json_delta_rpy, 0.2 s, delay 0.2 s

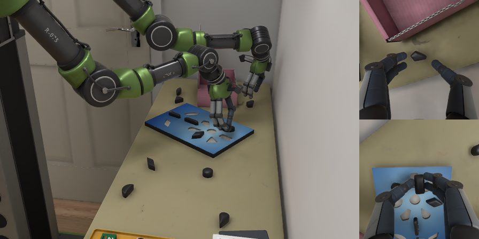R 560 166 869, 20 -24 -95, -50 -86 11, 16, tips 0 -17 145, 12 16 146, -12 17 147. L 645 468 862, -17 4 -98, 44 90 -4, 50, tips 0 35 145, 12 -33 147, -12 -33 146. Base. Camera 599 -1012 1487, -14 88 -46, 99 16 0

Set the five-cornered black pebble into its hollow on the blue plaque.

{"right": {"position": {"x": 0.3, "y": -0.5, "z": -1.2}, "grip": 0.01}, "left": {"position": {"x": -0.3, "y": 0.2, "z": -0.3}}}
